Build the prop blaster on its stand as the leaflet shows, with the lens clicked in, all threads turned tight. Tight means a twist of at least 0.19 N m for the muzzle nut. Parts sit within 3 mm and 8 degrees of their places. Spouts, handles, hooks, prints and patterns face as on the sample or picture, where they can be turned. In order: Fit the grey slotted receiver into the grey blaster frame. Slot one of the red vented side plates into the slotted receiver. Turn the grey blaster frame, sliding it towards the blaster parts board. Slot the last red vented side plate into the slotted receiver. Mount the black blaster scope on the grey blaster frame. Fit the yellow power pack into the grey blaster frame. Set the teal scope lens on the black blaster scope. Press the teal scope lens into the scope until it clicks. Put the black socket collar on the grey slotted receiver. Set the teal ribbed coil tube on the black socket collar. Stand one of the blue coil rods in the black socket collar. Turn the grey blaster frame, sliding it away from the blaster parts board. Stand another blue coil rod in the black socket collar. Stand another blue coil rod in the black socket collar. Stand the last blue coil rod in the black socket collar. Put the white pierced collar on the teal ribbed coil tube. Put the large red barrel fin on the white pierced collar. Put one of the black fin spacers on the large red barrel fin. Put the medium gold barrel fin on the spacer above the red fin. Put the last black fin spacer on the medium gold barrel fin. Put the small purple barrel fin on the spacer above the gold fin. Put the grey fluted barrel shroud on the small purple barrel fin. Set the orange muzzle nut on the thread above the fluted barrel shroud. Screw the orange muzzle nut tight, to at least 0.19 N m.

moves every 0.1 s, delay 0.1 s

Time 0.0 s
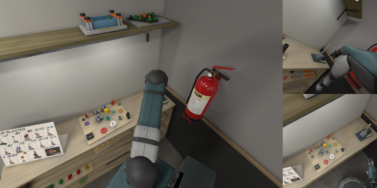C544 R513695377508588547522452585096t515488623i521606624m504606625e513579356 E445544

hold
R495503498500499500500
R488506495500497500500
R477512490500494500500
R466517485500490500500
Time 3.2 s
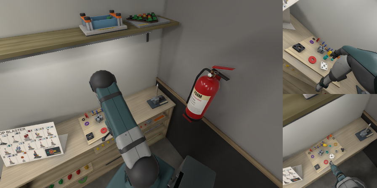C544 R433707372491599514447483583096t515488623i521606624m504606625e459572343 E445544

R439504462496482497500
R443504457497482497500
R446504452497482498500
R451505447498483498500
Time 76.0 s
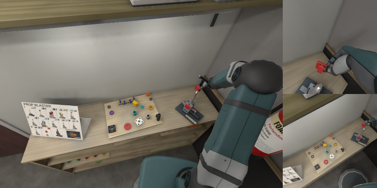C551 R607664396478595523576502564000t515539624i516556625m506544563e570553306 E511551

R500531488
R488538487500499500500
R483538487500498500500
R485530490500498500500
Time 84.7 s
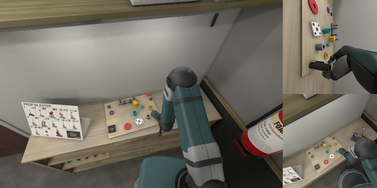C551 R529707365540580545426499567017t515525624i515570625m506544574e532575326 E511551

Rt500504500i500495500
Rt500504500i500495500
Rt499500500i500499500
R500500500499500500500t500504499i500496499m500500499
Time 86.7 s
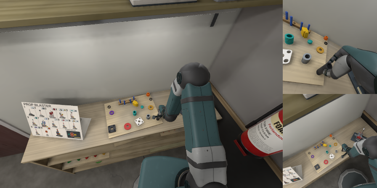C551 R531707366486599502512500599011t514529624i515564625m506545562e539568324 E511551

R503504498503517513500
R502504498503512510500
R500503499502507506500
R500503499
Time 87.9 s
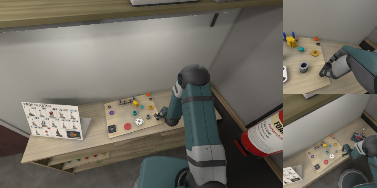C551 R531707366467594513539500592014t515527625i515566626m506545562e541571325 E511551

Rm500499506
Rt500496500i500504500
Rm500500506
R501499500500499499500m500500506
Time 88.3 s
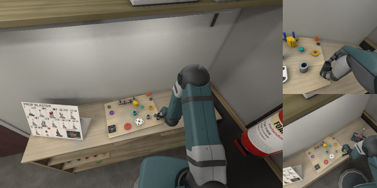C551 R531707365467594513538500592023t515521625i515574625m506544568e541571325 E511551

R504498499501497496500m500499505
R507497499502493492500m500500502
R510495500503487486500m500500502
R511494502503481481500m500500501
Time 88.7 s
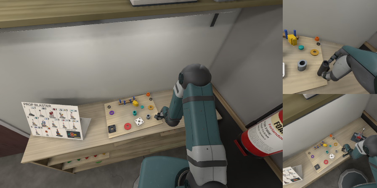C551 R533706365474596513531496595024t515520624i515574626m506544573e541571325 E511551

R509495502504478478500
R505496503504477478500
R501497504504476478500
R498498505504476478500
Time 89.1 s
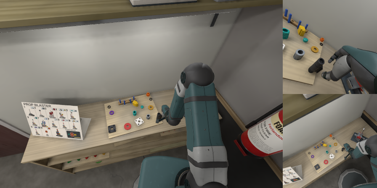C551 R538704366501599514496486599024t515520624i515574626m506543574e542569324 E511551

R496499505504476478500
R494499504504476478500
R493500503505476478500
R491502501505477478500
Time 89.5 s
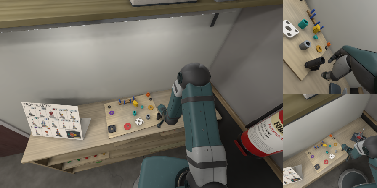C551 R537704369526593525457488590024t515520624i515574626m506543574e540569324 E511551

R488506498505477480500
R485508494505479482500
R485508491503485488500
R487507490501492495500
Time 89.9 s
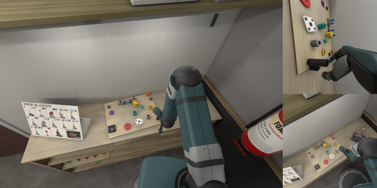C551 R532706368540581542429498571024t515520624i515574626m506543574e535572326 E511551

R493504494501497499500
R497502497500499500500
hold
hold
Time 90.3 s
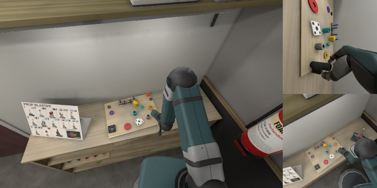C551 R529707366540580545426500567024t515520624i515574626m506543574e532575326 E511551

hold
R500499502497504503500t501505500i500494500
R499499504494506506500
R499499503495505505500t500505500i500494500
Rt500505500i500494500
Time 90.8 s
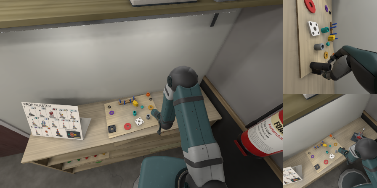C551 R529707366539583539429500570018t515524624i515570626m506543574e532573326 E511551

Rt500504500i500494500
Rt500505500i500494500
Rt500502499i500497499
Rt500506498i501493498m500500498
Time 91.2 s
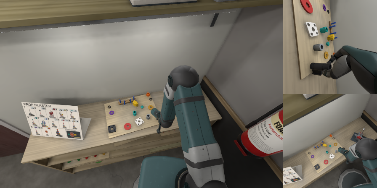C551 R529707367538585537430500572012t515527625i515565626m506543574e532572325 E511551

R500500500499501500500t500509497i501491497m500500497
R501500501497504503500m500500497
R501500501494508507500t501509498m500500497
R501500502492512510500m500500497
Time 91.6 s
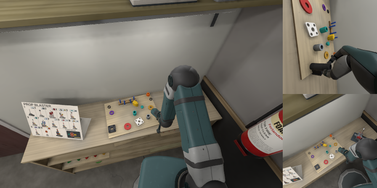C551 R529707367537586535432500573011t515528624i515563625m506544571e532572325 E511551

R501500503491516512500m500500497
R502500503491518514500
R503500503491519514500m500500497
R503500502493520514500
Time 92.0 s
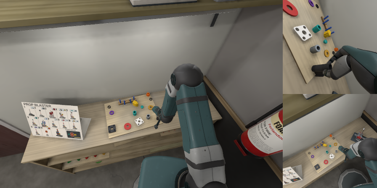C551 R529707367527595517450499586011t515528624i515563625m506544568e534569324 E511551

R503500502495520514500m500500497
R503501501496520514500
R503501501496521514500m500501497
R503501501498521514500
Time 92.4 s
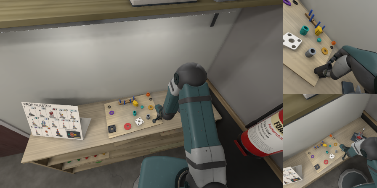C551 R530707367509600503477499597011t514528624i515563625m506544565e536568323 E511551

R503502500499520514500
R503502499500520514500
R503502499501520514500
R503503499502517512500
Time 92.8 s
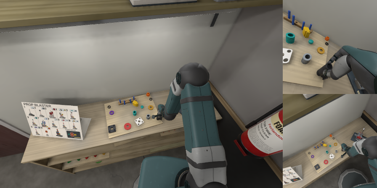C551 R530707367489599501508500600011t514528624i515563625m506545563e539569324 E511551

R502503498502512509500
R501502498501506505500
hold
R500502500500500500500
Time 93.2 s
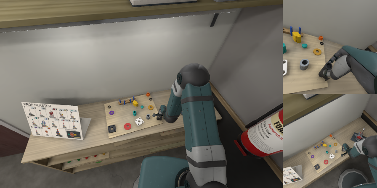C551 R530708367476597507526500597011t514528624i515563625m506545563e540570325 E511551

hold
hold
R499501500t502507499i501494499
R499499499t500502500i500498500
Rt500499500i500501500
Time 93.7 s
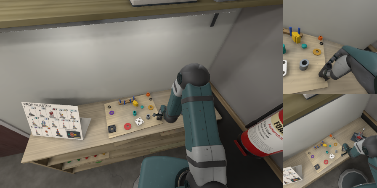C551 R531707367476597507526500596012t515528624i515564625m506545563e540570325 E511551

Rt500497500i500503500
Rt500495500i500505500
Rt500493500i500509500m500499505
Rt501496500i500506500m500499506
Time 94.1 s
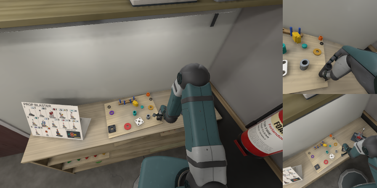C551 R530707367476597506526500597018t514524624i515568626m506545563e540570325 E511551

Rm500500506
R501500500t501499500i500501500m500500506
R505500499500497497500m500500505
R509500498500493493500m500500502
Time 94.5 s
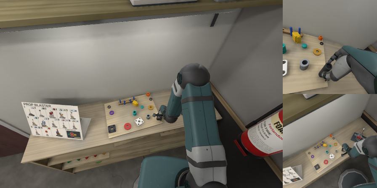C551 R531707367476597506526500597023t515520624i515573626m506544571e540570325 E511551

R512499499501486487500m500500502
R513498501501481483500
R508498504501477480500
R500498506501474480500
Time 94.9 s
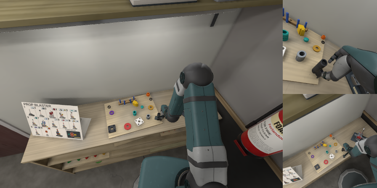C551 R536707367495600504503496600024t515520624i515573626m506544574e542569324 E511551

R490499503501473481500
R482500499501474484500
R481501496501480488500
R485501496501486492500
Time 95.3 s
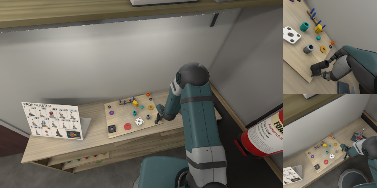C551 R532707368519598509465499594024t515520624i515573626m506544574e538568323 E511551

R492501497500493496500
hold
hold
R499500500
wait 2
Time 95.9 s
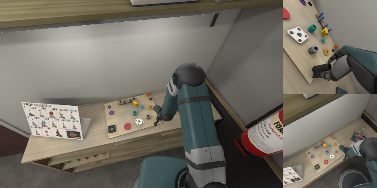C551 R530707367523597511456500590024t515520624i515573626m506544574e535568323 E511551

hold
Rt500505500i500494500
R500501501
Rt500505500i500494500
Rt500504500i500494500
Rt500504500i500494500
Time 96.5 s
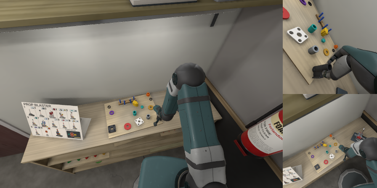C551 R530707367523597511456500590016t515525624i515568626m506544574e535568323 E511551

Rt499504500i500493500
Rt500502500i501496499
Rt501509498i502490497m500500498
R500499500t502517495i503484494m500500497
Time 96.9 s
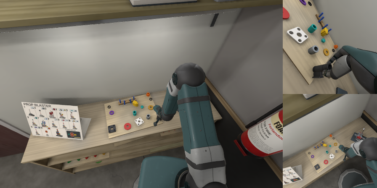C551 R530707367523597511456500590012t515526625i515563626m506544574e535568323 E511551

R501492500t502519494i503482493m500500497
R503484501t502520494i503481493m500500497
R512479506500503500500m500500497
R522476512500505500500m500500497
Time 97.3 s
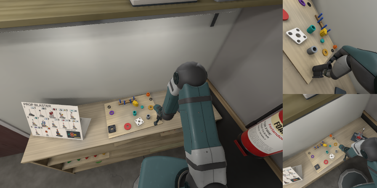C551 R530704367523597511456500590010t516528624i517562625m507544570e536565321 E511551

R534472519500508500500m500500497
R544469524500510499500
R551469527500510499500m500500497
R553472529500510499500
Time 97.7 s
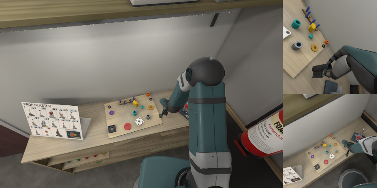C551 R543692375525597508467500594010t516528624i517562625m507544567e543557316 E511551

R555473530500510499500m500500497
R555475530499509499500
R553477528499508499500
R549480526500507499500
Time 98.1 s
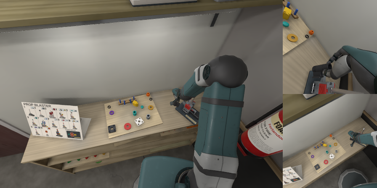C551 R565681387527596504481502598010t516528624i517562625m507544563e553554312 E511551

R539487520500505499500
R529494514500504499500
R518503509
R510508505
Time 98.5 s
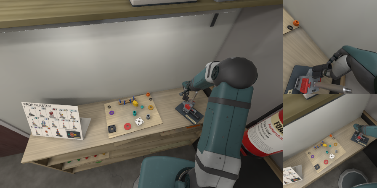C551 R582675396528596501489503599010t516528624i517562625m507544563e560555312 E511551

R504507502
R502503500t503519494m500501499
hold
hold
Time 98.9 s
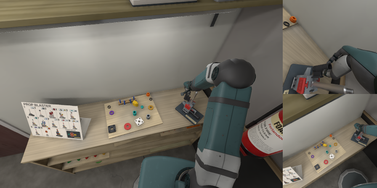C551 R585678397529596501490503599010t516528624i517562625m507544563e561558314 E511551

hold
R501503499501501500500
R503506499502502501500
R503510499
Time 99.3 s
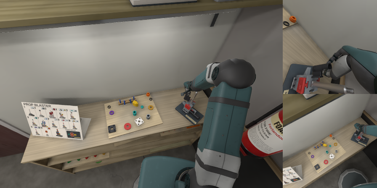C551 R585678397529596501490502599011t517528624i517562626m507545562e561558314 E511551

R502514499501501501500
R502520500501502501500
R502528499500503502500
R502530497t501514496i502477492
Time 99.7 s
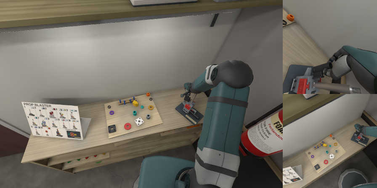C551 R586681398528596503493499600008t516532623i517566626m507545562e563561317 E511551

R502528494
R503523492t501504501
hold
hold
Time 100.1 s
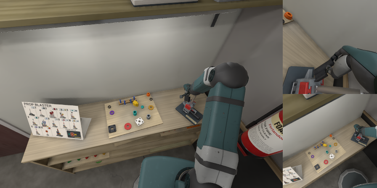C551 R587686400527596504494498600003t514544618i514578627m507545562e564564319 E511551

R501519491
hold
hold
R500518492
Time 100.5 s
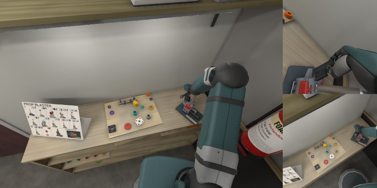C551 R587686399527596503494498600001t512545617i514578627m507545562e564564319 E511551

hold
hold
hold
hold
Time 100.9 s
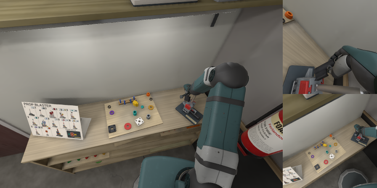C551 R587686399527596503494498600001t511546617i515578627m507545562e564564319 E511551

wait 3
R501513493
R501507493
R501502493
R501498494
R500495495
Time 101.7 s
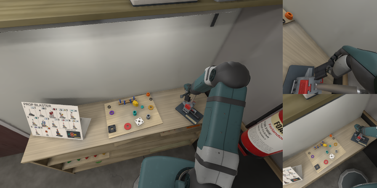C551 R586684398527596503494499600002t512543619i514575627m507545562e563562317 E511551

R500493497
R501492499t502509497i504475493
R501491500
R500493500t500512496i502485496
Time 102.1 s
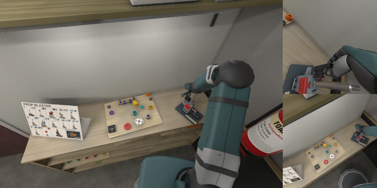C551 R586680397526596502495500600009t515531624i515565626m507545562e562559315 E511551

Rt500508498i501490498
hold
hold
Ri502489497
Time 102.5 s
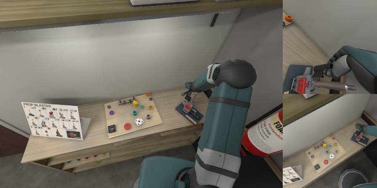C551 R586679397526596502495500600010t514531624i515566626m507545562e562558314 E511551

hold
hold
R497501500498497498500
R495502500497494496500
